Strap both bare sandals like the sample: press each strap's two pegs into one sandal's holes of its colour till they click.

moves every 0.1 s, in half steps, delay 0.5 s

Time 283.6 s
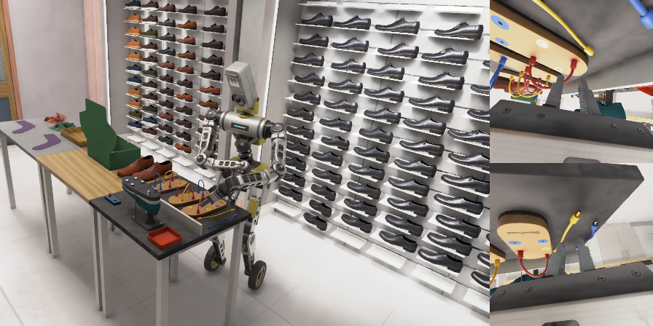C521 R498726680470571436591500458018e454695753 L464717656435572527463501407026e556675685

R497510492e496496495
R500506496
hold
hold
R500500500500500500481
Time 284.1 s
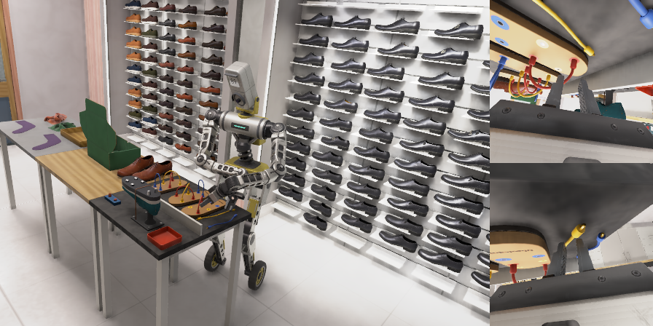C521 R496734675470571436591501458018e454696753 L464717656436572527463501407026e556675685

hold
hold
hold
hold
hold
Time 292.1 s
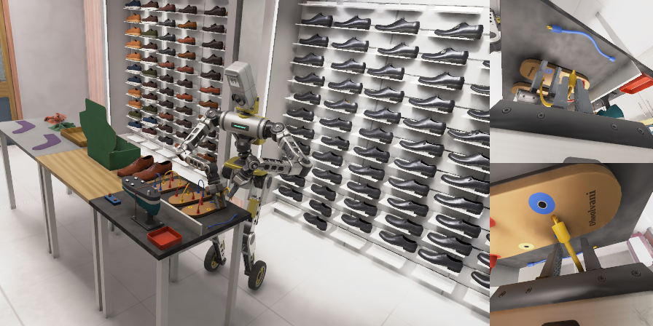C521 R488730676536582455579499561032e423685757 L497706663455589500461480410011e589666688

R472436528508520511500
R471448525511528513500
R468462526512532515500
R466472530512532515500e494478486
R465480532512532515500
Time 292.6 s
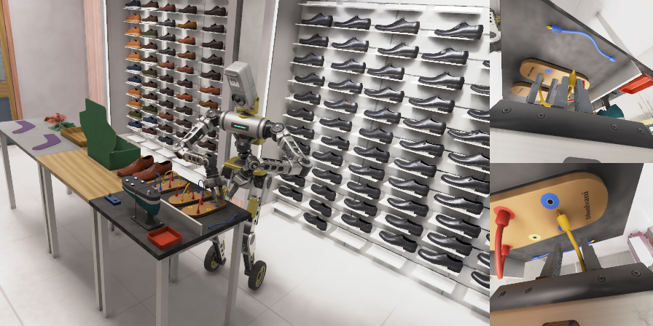C521 R483719681532583455581500559032e417682758 L497706663455589500461480410011e589666688

R464488531512532515500
R470496527514532516500
R477498522512530515500
R487500511508518511500
hold
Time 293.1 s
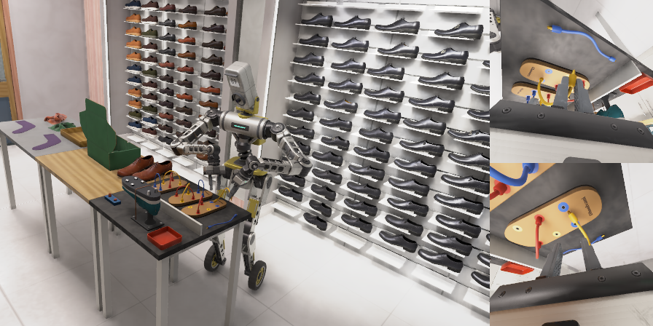C521 R475709689508591458594507534032e415676755 L497706663455589500461480410011e589666688

hold
hold
hold
hold
R502502501
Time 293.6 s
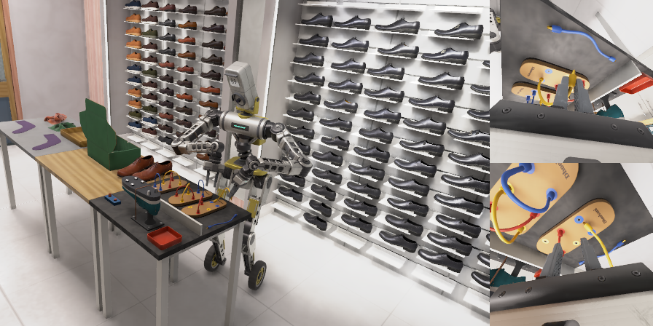C521 R470709694491594466598515516032e417675752 L497706663455589500461480410011e589666688

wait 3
R513508496506488505500
R525516491514478512500
R529520488517472515500
R525520491517470515500
R520522492518470514500
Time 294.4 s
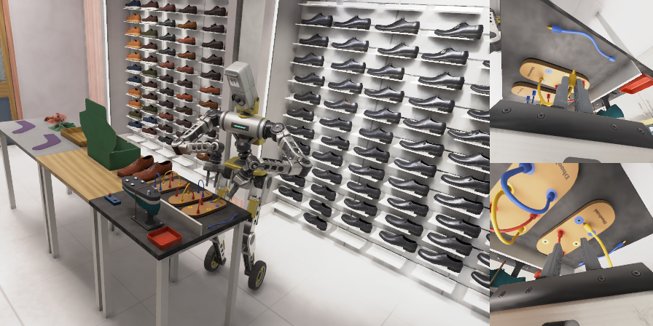C521 R470709694491594466598515516032e417675752 L497706663455589500461480410011e589666688

R518522491518472514500
R515522492515472515500
R513522493515472515500
R508524493515472515500
R505526494515472515500
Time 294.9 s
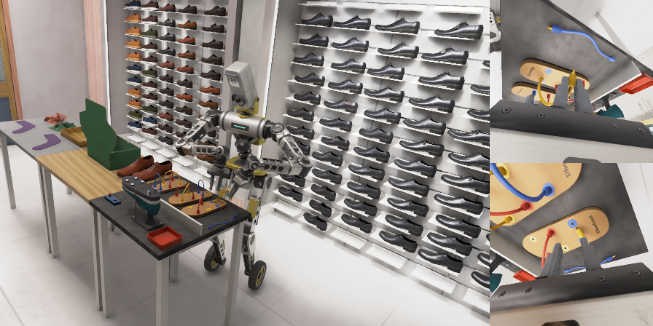C521 R476714691486596477588522542032e425673745 L497706663455589500461480410011e589666688

R503530495512476511500
R501534494510484507500
R498532495
R497526496502498501500
R496514498
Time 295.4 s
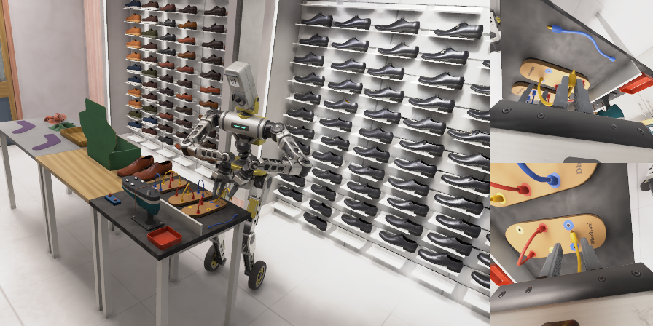C521 R479721689478597486571525566032e433670739 L497706663455589500461480410011e589666688

hold
R500500500
hold
hold
hold
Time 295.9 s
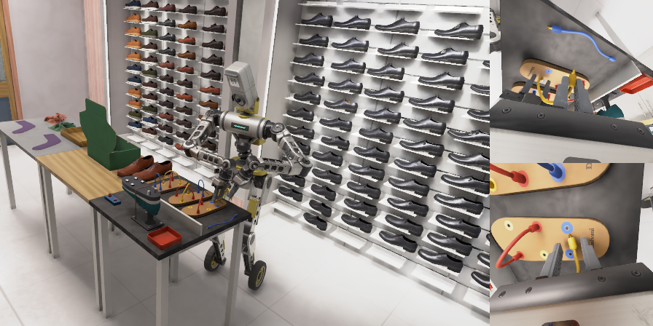C521 R479728688475596490564524573032e436672739 L497706663455589500461480410011e589666688

R500500500502500510500
R502502501503498520500
R504502500502498522500
R503504499503498520500
hold
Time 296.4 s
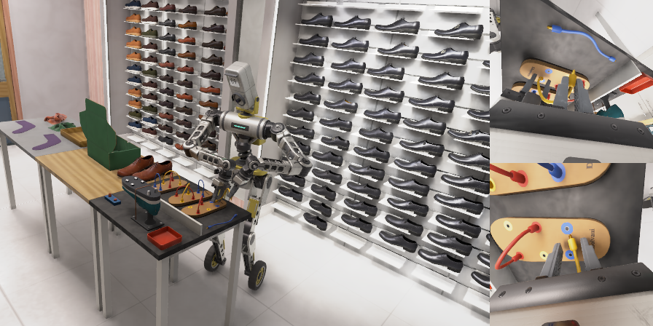C521 R479728688475596489564524572032e436672739 L497706663455589500461480410011e589666688

hold
hold
hold
R504502502510502507500
R506504501519504516500
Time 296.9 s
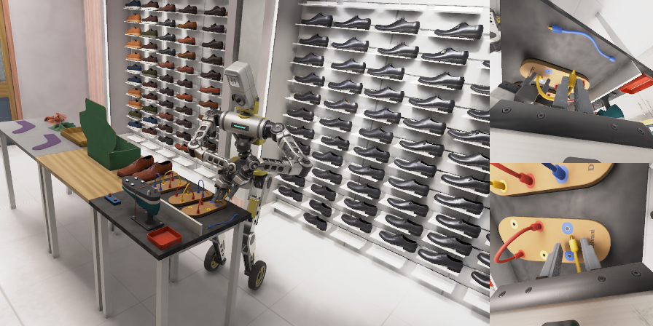C521 R479728688461592491559532574033e443670736 L497706663455589500461480410011e589666688

R508504502517504515500
R506502501510502507500
hold
hold
hold
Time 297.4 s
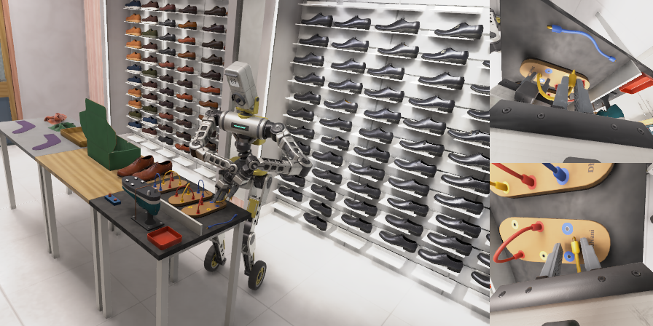C521 R480729688456590498558531575032e448670734 L497706663455589500461480410011e589666688

R502502501505496487493
R504502500511492474500
R504502500513488471500
R506500501513488471500
R506500501513490471500
